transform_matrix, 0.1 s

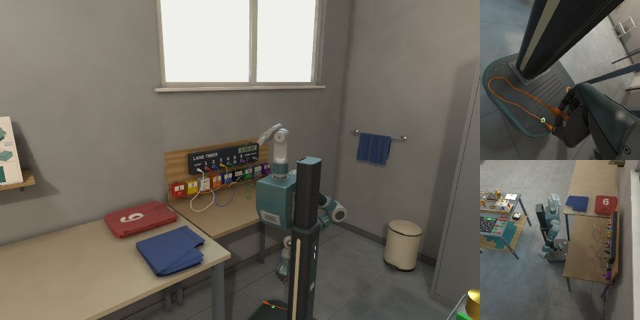R 64 -127 449, 15 -16 -98, -27 94 -20, 3, tips 18 33 107, 18 58 109, 6 45 64, -10 42 57, -22 42 52. Base. Camera -601 1145 1556, 59 -76 -26, -79 -61 0
matrix: -0.952 -0.266 0.152 0.064 -0.289 0.944 -0.161 -0.127 -0.101 -0.197 -0.975 0.449; gripper: 0.003; thumb: 0.018 0.033 0.107; index: 0.018 0.058 0.109; middle: 0.006 0.045 0.064; ring: -0.010 0.042 0.057; little: -0.022 0.042 0.052
base: 0.000 0.000 0.000

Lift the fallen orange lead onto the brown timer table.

matrix: -0.952 -0.266 0.152 0.064 -0.289 0.944 -0.161 -0.126 -0.101 -0.197 -0.975 0.473; gripper: 0.000; thumb: 0.017 0.036 0.106; index: 0.019 0.051 0.106; ring: -0.011 0.043 0.057; little: -0.021 0.042 0.052
